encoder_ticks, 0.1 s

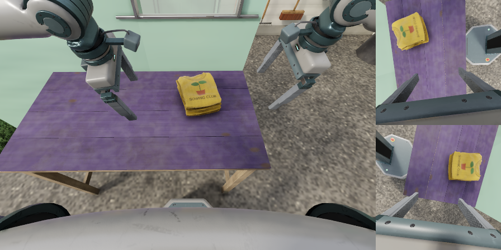R joints 95 59 -81 131 -86 89 -24, 494 -254 283, 17 12 -98, 98 10 18, 128. L joints 97 46 -81 138 92 -91 8, 453 168 285, 19 -9 -98, -98 -10 -18, 128. Torso joints 738. Base. Head 0 58. Camera 124 0 649, 53 0 -85, 0 -100 0
3133,2724,1127,3535,1067,3056,1769,128,3154,2573,1125,3622,3100,1012,2136,128,738,0,0,2048,2048,2707

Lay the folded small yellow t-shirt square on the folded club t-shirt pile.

3137,2729,1130,3534,1079,3062,1766,128,3156,2596,1131,3622,3113,1010,2110,128,738,0,0,2048,2048,2707
